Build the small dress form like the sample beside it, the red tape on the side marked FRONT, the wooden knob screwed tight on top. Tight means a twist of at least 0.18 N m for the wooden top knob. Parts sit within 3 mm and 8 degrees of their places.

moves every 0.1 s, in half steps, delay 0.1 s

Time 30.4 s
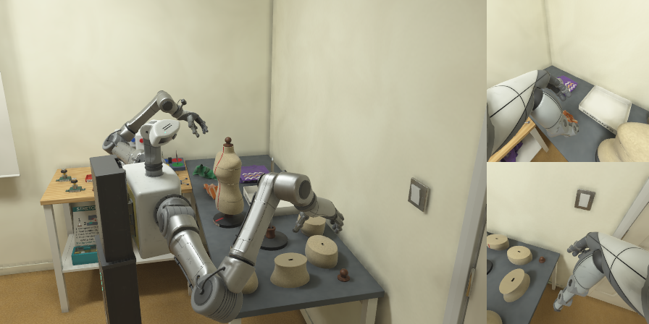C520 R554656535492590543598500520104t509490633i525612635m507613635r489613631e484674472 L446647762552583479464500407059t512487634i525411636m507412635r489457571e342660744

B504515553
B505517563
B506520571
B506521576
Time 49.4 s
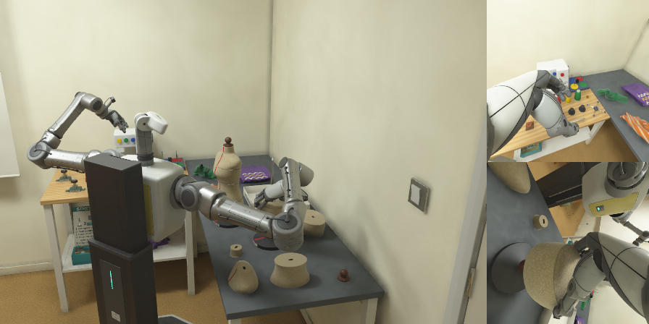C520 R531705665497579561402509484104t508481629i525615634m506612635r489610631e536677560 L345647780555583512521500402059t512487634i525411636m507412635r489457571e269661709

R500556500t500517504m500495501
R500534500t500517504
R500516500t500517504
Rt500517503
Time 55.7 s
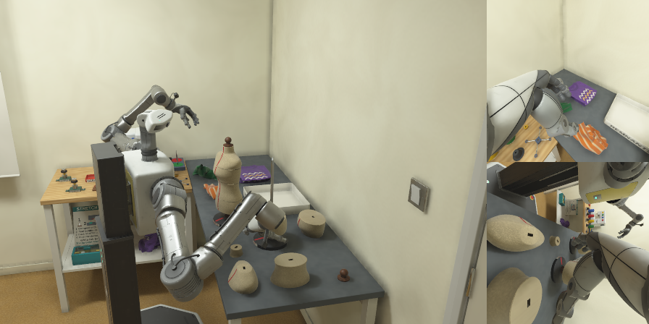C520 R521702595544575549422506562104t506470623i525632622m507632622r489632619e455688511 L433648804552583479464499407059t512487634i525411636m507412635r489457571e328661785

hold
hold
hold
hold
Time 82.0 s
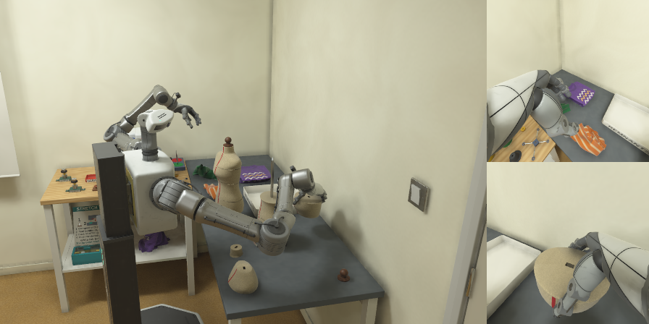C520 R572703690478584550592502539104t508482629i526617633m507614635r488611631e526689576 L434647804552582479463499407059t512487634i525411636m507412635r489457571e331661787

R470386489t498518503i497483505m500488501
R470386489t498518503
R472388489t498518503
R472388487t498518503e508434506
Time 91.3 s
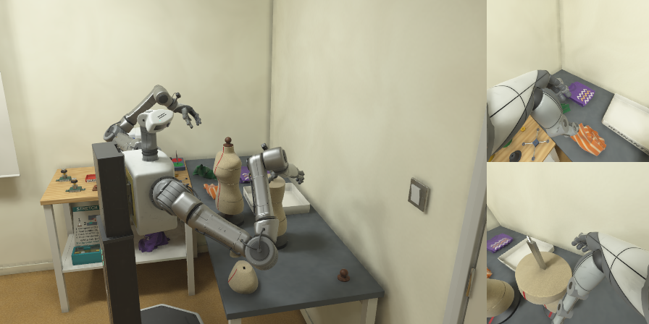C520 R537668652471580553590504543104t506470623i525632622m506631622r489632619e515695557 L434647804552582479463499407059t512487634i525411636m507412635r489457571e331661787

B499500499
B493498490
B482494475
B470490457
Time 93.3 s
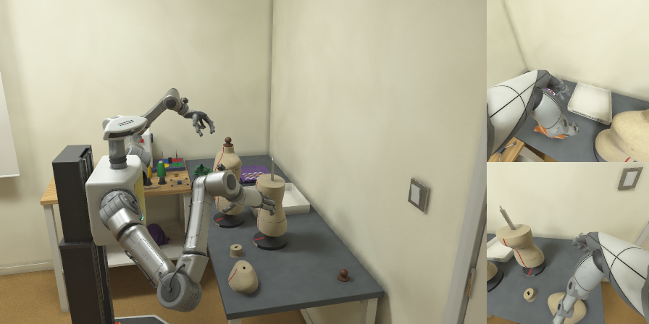C520 R504668588489580559599504513104t506470623i525632622m506631622r489632619e453694504 L453647764543582463436499423059t512487634i525411636m507412635r489457571e349661780

R504574488500496502500t501509503i500492506m500492506r500492506
R506590484500496502500t501511504i500493506m500495504r500495504
R506600482i500495504m500495504r500495504e448574503
R505600480500498500500t500502502i500499500m501500500r500496503e446574505
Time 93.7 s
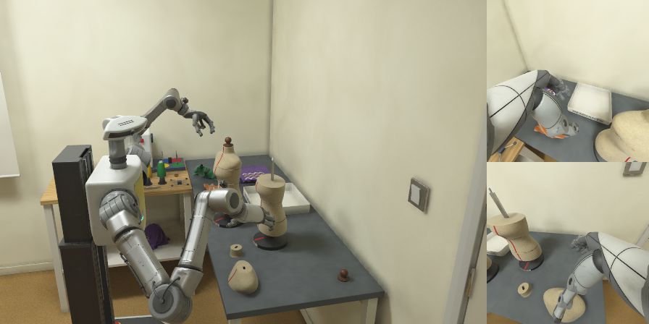C520 R505684586487580559599505515104t508480628i525624628m506625628r489625624e447704503 L453647764543582463436499423059t512487634i525411636m507412635r489457571e349661780

R503600480500496502500t498495498i500496501m500497501r500497502
R501600480500496502500t499492496i500498501m500498501
R497594480t500498498m500497502
R495586480500498502500
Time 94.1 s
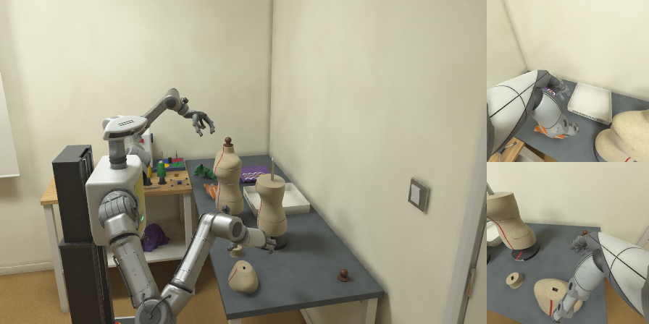C520 R506705582484579559598506518104t507476627i524621630m506622630r489621627e435718504 L453647764543582463436499423059t512487634i525411636m507412635r489457571e349661780

R494568482500498502500t501504501
R494546486
R496522492500498500500t500507503i500495502m500497501
Rt500501500i501500500m500500501
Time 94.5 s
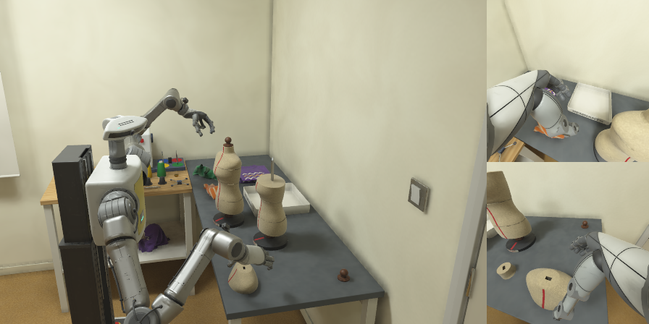C520 R505718579483579559598507519104t508480627i524620630m507621631r489621627e426725504 L453647764543582463436499423059t512487634i525411636m507412635r489457571e349661780

Rt500503501i500499501m500499501
Rt500499499i500502499m500501499
R498502502
R494520516t500499500e498518516
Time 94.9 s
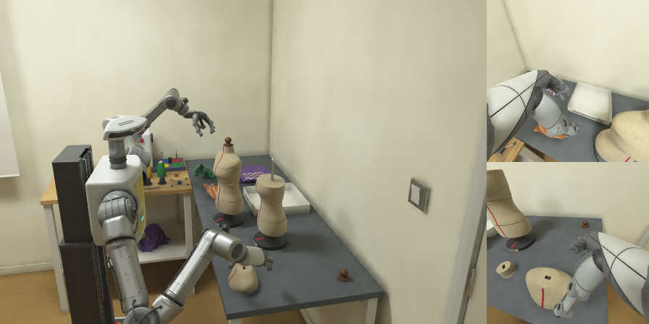C520 R505718579482579559598507520104t508483628i525619631m507620631r489621627e425725504 L453647764543582463436499423059t512487634i525411636m507412635r489457571e349661780

R489542530498500500500e491534526
R485562544
R483568550
R483566546
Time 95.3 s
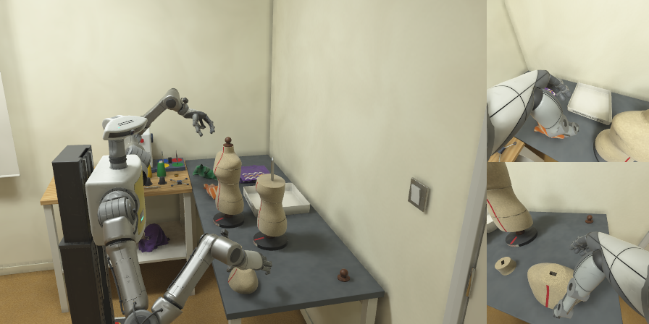C520 R503728586482580558598507520104t508482628i525620630m507621630r489621627e423731508 L453647764543582464436499423059t512487634i525411636m507412635r489457571e349661780

R485558540
R489544530
R491532522
R494518510
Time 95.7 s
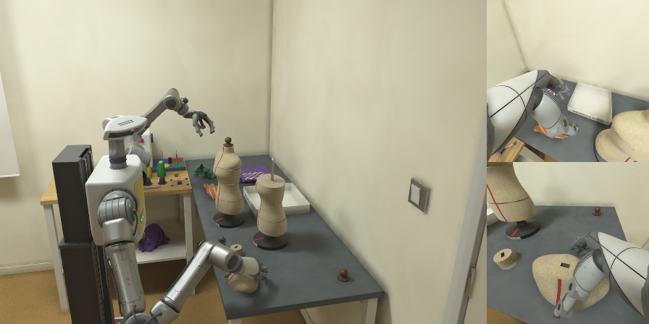C520 R501739594482580558598507520104t508482629i525620630m507621630r489621627e419738515 L453647764543582463436499423059t512487634i525411636m507412635r489457571e349661780

hold
hold
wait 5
Rt500503502i500498502m500498502r500496502
Rt501505503i500496503m500496503r500494503
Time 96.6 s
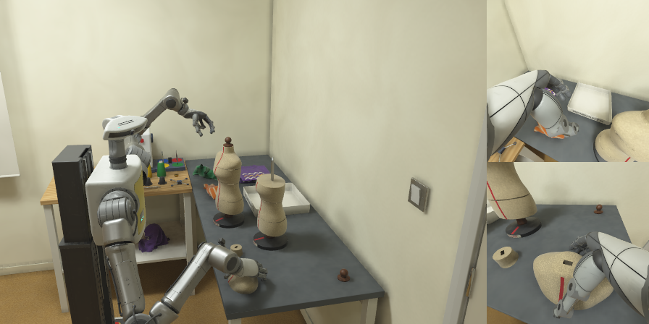C520 R500741595482580558598507520104t508482629i525620630m507621630r489621627e418740516 L453647764543582463436499423059t512487634i525411636m507412635r489457571e349661780

Ri500495503m500496503
Rt501505503i500493504m500495503r500495503
Ri500494503m500495502r500496502
Rt500504502i500494502m500495502r500495501
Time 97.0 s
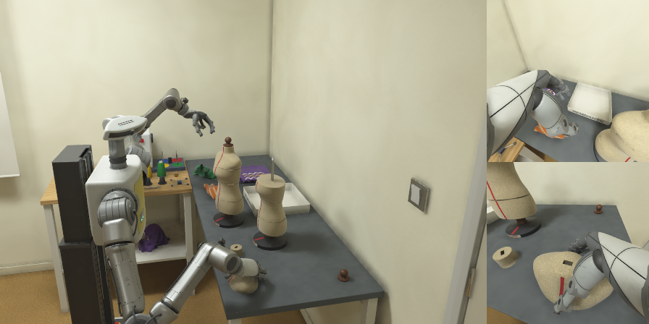C520 R500741595482580558598507520104t508487632i525615634m507616634r489615630e418740516 L453647764543582463436499423059t512487634i525411636m507412635r489457571e349661780

Rt501505502i500495501m500495501r500495500
R500500498t501505501i500495500m500495500r500495500
Ri500496500m500496500r500495500
Rt501504500i500497500m500495500r499494500
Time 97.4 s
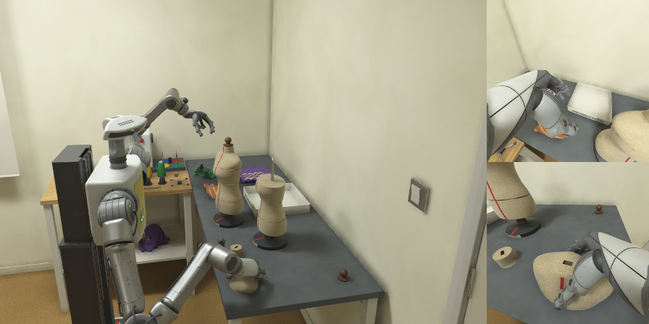C520 R500741594482580558598507520099t509493634i525607636m506609635r489609631e418740516 L453647764543582463436499423059t512487634i525411636m507412635r489457571e349661780

Rt501504500i500496500m500495500r499494500
Rt500502500m500495500r499499500
Rt500499500i500497500m500501500
Ri500497500
Ri500496500
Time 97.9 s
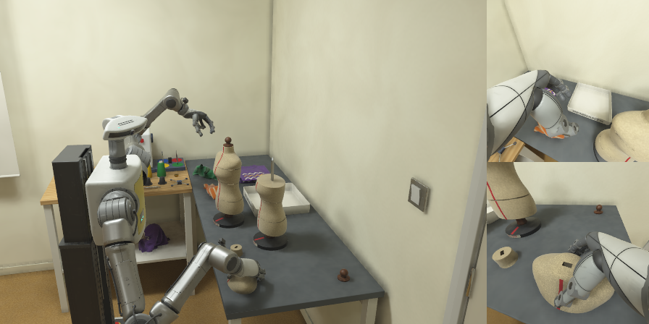C520 R501741594482580558598507520093t509494633i524601636m506605635r489605631e418740516 L453647764543582463436499423059t512487634i525411636m507412635r489457571e349661780

Rt500503501i500501500m500499500r500498501
Rt500512502i500498500m500497500r500497501
Rt501520502i500493501m500494500
Rt501524502i500488501m500493500r500496500
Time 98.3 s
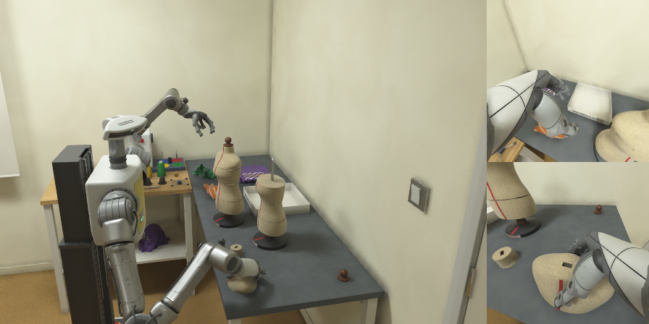C520 R501741594482580558598507520092t510495634i525601636m506606635r489605631e418740516 L453647764543582463436499423059t512487634i525411636m507412635r489457571e349661780

Rt500522501
Rt500522501i499487500m500493500
Rt500522501r500495501
Rt500522501
Rt500522501i499489501
Rt500522501
R498484500t500522501
R498458502t500522501r500496500
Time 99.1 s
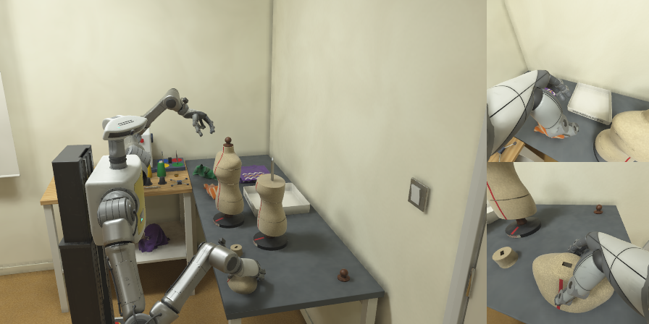C520 R500740594482580558598507520089t510497634i525600636m507605635r489605631e419739516 L453647764543582463436499423059t512487634i525411636m507412635r489457571e349661780

R504426510t500523501i499488500m500493500
R511404522t500523501
R517394532t500523501r500495501
R521392537t500523501i499488501e599456522
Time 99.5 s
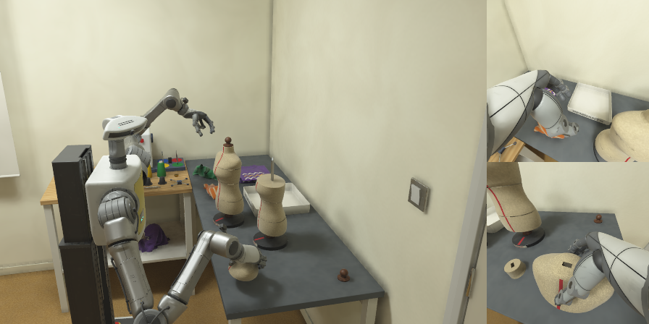C520 R502725598482580558598507520089t510497634i525600635m507604635r489605631e427735515 L453647764543583464436500423059t512487634i525411636m507412635r489457571e349661780

R521394541t500523501
R519394544t500523501r500496500
R517394542502498500500t500523501
R515392542t500523501
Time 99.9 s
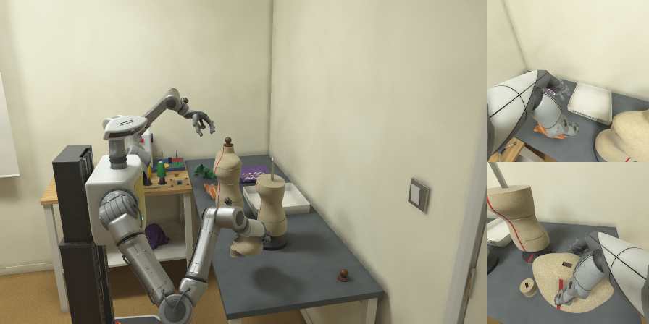C520 R506704607482580558598507520089t510497634i525600636m507604635r489605631e447725520 L453647764543583464436499423059t512487634i525411636m507412635r489457571e349661780

R513392542t499523501
R511392542t499523501r500495501
R509392542t499523501e577422548
R507392544t499523501e571422550
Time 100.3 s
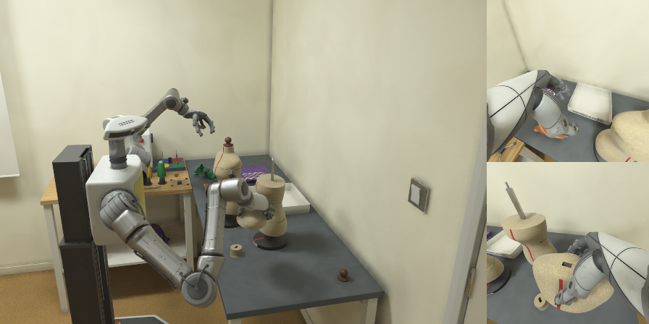C520 R510682616482579558598508521089t510497634i525600636m507604635r489605631e465709526 L453647764543583464436500423059t512487634i525411636m507412635r489457571e349661780

R505394544502498498500t499523501r500496500e559406533
R503392542t499523501e548390519
R501392540t499523501
R501394544502498500500t499523501r501495501
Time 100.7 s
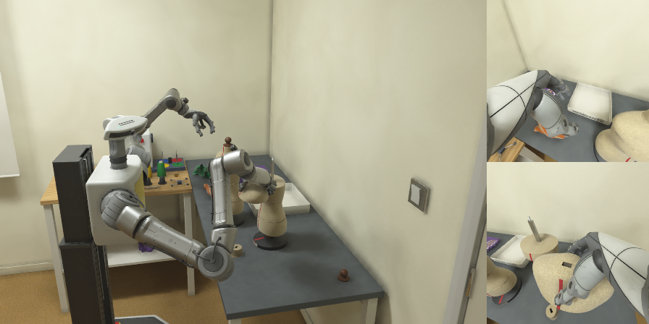C520 R511660625481579558597507522089t510497634i525600636m507604635r489605631e478690534 L453647764543583464436500423059t512487634i525411636m507412635r489457571e349661780

R503398552t499522501e533392539
R509400558500498500500t499522501e527388539
R516408564500498498500t499523501r500496500e526406559 Le504502502
R524422575502496498500t499523501
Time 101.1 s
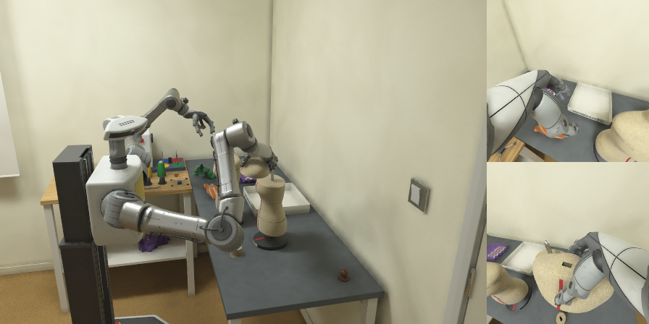C520 R512640636480580557597508523089t510497634i525600636m507604635r489605631e485668542 L453648764543583464436500423059t512487634i525411636m507412635r489457571e349661780

R536444585502496498500t499523501
R548468591500496498500t499523501
R554492591500496498500t499523501r500495501
R556514587t499523501
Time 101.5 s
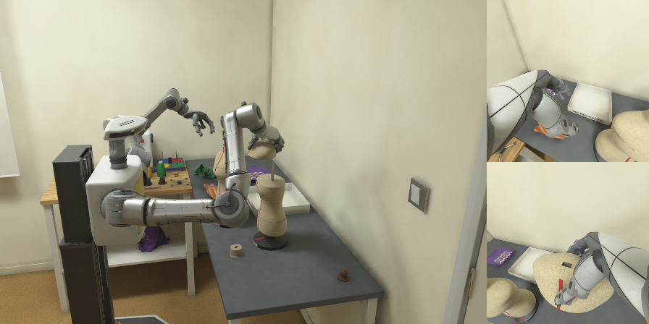C520 R521629655478580556596508527089t510497634i525600636m507604635r489605631e490655559 L453648765543583464436499423059t512487634i525411636m507412635r489457571e350661780

R550526571502498498500t499523501
R539526549t499523501r500496500
R523520527t499523501
R510510510t498522501
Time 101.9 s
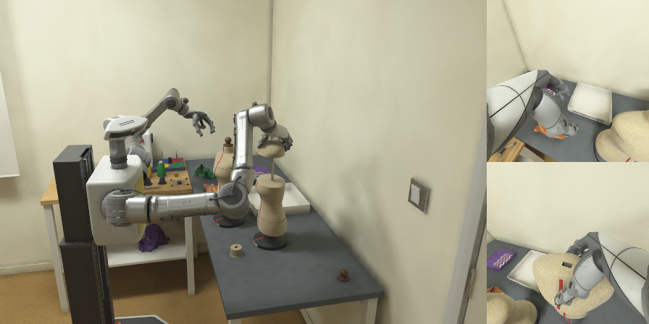C520 R530634668477580555595508529089t510497634i525600636m507604635r489605631e491653572 L453648765543583463436499423059t512487634i525411636m507412635r489457571e350661780

Rt498522501r500495501
Rt498523501
Rt498523501
Rt498523501r501496500
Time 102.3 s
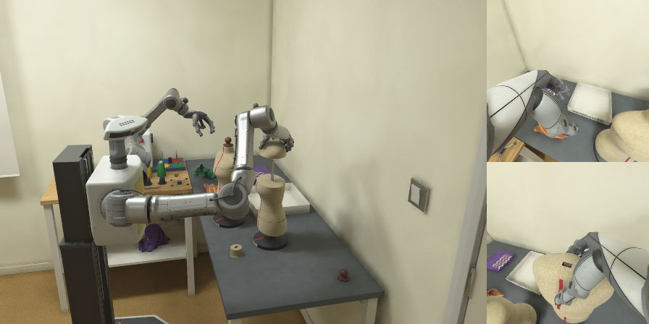C520 R531635669478580556596507528089t510497634i525600636m507604635r489605631e491654573 L453647764543582463436500423059t512487634i525411636m507412635r489457571e350661780

Rt498522501
R498502496500498502500t498522501
R498506496t498522501
R498510496t498523501r500495501
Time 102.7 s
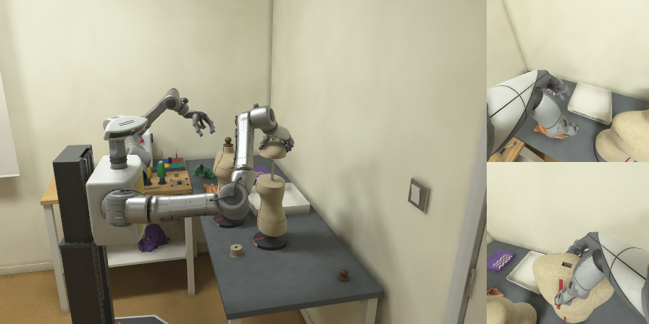C520 R531635669477580556595508529089t510497634i525600636m507604635r489605631e491655573 L453647764543582463436499423059t512487634i525411636m507412635r489457571e350661780

R498510496t498522501
R498508496t498522501
R498508496t498522501r500496500
R498508498t498522501
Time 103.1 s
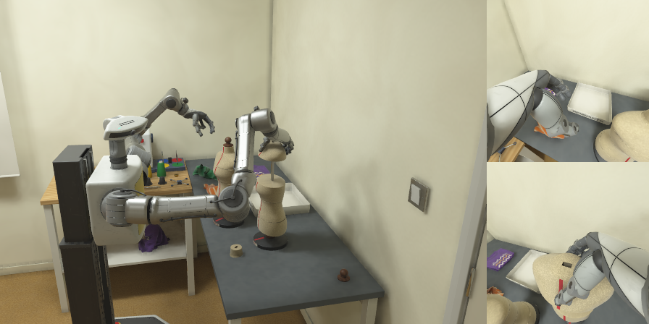C520 R531638669476580556595508529089t510497634i525599636m507604635r489605631e491657573 L453647764543582463436499423059t512487634i525411636m507412635r489457571e350661780

R498510498t498522501
R498510498t498522501r500495501
R498510496t498522501
R496508496t498522501
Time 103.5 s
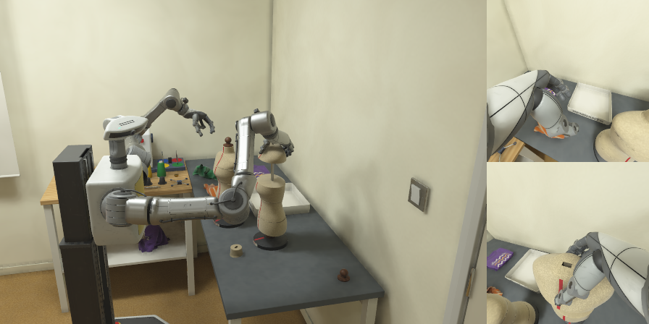C520 R531640669477580556595508529089t510497634i525599636m507604635r489605631e491658572 L453647764543582463436499423059t512487634i525411636m507412635r489457571e350661780

R496508496t498522501r500496500
R498508498t498522501
R498510498t498522501
R498510498t498522501
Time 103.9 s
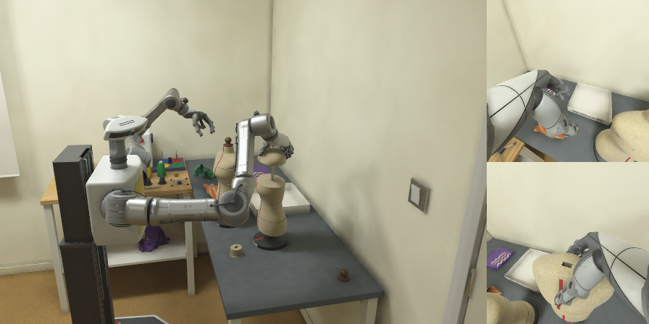C520 R531643669477580556595508529089t510497634i525599636m507604635r489605631e491660572 L453647764543582463436499423059t512487634i525411636m507412635r489457571e350661780

R498510496t498522501r501495501
R498508496t498522500
R498508496t498522500
Rt498523501r500496500
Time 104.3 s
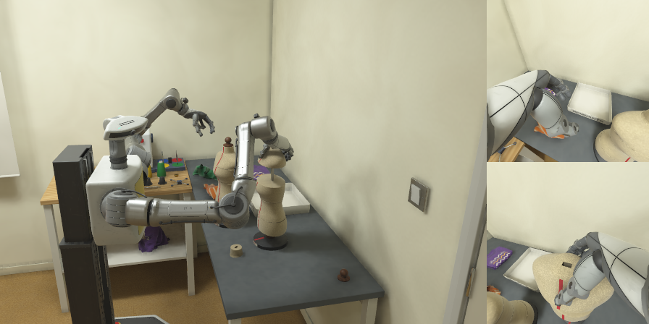C520 R531645669476580556595508529089t510497634i525599636m507604635r489604631e491662571 L453647764543582463436499423059t512487634i525411636m507412635r489457571e350661780

Rt498523501
Rt498523501
Rt498523501
Rt498523501r500495501
Rt497523501
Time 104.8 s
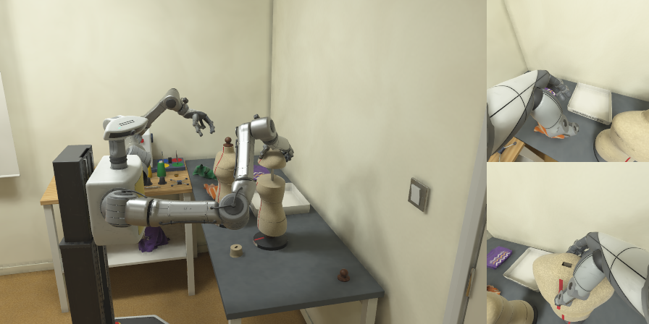C520 R531646669476580556595508529089t510497634i525599636m507604635r489604631e491663571 L453647764543582463436499423059t512487634i525411636m507412635r489457571e350661780

R498510498t497523501
R496530498t497523501r500496500
R496552498500500498500t497523501
R498568498t497523501
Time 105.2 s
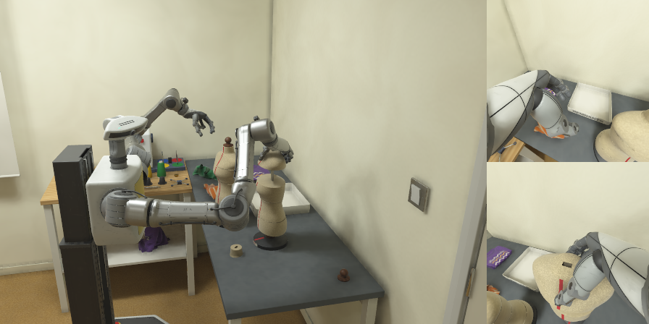C520 R531648669477580556595508529089t510497634i525599636m507604635r489604631e491665570 L453647764543582463436499423059t512487634i525411636m507412635r489457571e350661780

R498570498t498524501i499488500m500492500
R498556498t498524501
R498538498t497524501r501495501
R496526498t497524501m500493500
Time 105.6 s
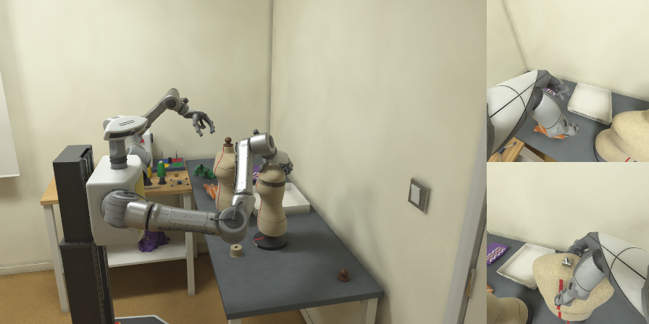C520 R531662669477580556595507529089t510497634i525599636m507604635r489604631e490675568 L453647764543582463436499423059t512487634i525411636m507412635r489457571e350661780

R496516496t497524501
Rt497524501r500497500
R498500498t497524501
R498498498t497524501
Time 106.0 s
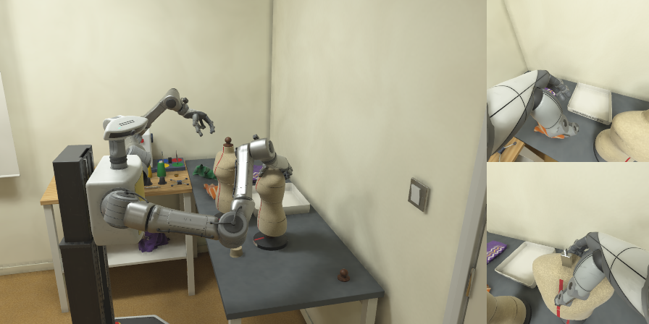C520 R531666669477580556595507529089t510497634i525599636m507604635r489604631e490678567 L453647764543582463436499423059t512487634i525411636m507412635r489457571e350661780

Rt497524501r500496500
Rt498512501i500494500m500496500r500498500
Rt500499500i500500501m500499500r500500501
Ri500501500m500501500r500501500
Rr500501500
Rt500500501i500501500m500501500r500501500
Rt500499500i500501500m500501500r500502500
Rt499496500i500505500m500505500r500505500
